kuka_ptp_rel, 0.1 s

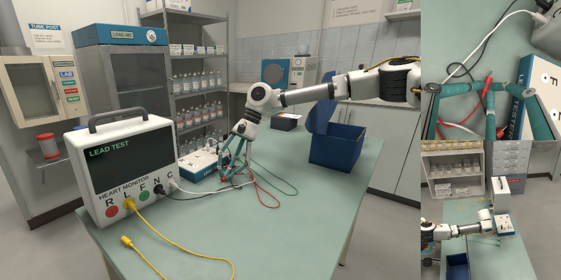R joints 113 56 -117 76 -53 59 -164, 693 -247 13, 18 46 -87, 98 -19 10, 4, tips 0 -18 197, 4 0 201, -3 1 200. Torso joints 218. Base. Camera 291 231 387, 65 -67 -36, -73 -68 -4

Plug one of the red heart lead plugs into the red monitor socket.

PTP_REL {A1 0.08, A2 -0.13, A3 0.00, A4 -0.06, A5 0.01, A6 0.05, A7 0.11}
GRIP(39.9)
SET_thumb({thumb_x 0.0, thumb_y -6.9, thumb_z 2.9})
SET_index({index_x 7.0, index_y 4.1, index_z 7.0})
SET_middle({middle_x -7.0, middle_y 4.1, middle_z 7.0})
